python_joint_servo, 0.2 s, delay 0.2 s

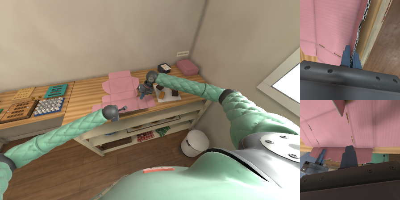R joints 50 44 -64 113 75 -74 61, 683 -93 103, 2 42 -91, -2 -91 -42, 0. L joints 41 44 -73 126 23 -85 -16, 624 120 29, 50 -1 -87, -87 2 -50, 3. Torso joints 805. Base. Head -15 49. Camera 138 -21 711, 63 -17 -76, -26 -97 0
right.servo_j([0.877, 0.776, -1.117, 1.969, 1.303, -1.295, 1.056])
right.gripper.move(0.000)
left.servo_j([0.721, 0.776, -1.266, 2.193, 0.400, -1.484, -0.282])
left.gripper.move(0.003)
torso.move(0.805)
base.move(0.000, 0.000, 0.000)
head.move(-0.260, 0.855)

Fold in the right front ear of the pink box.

right.servo_j([0.799, 0.873, -1.140, 2.148, 1.240, -1.253, 1.145])
left.servo_j([0.720, 0.775, -1.266, 2.190, 0.401, -1.481, -0.283])
left.gripper.move(0.000)
torso.move(0.806)
base.move(0.000, 0.000, -0.001)
head.move(-0.258, 0.855)
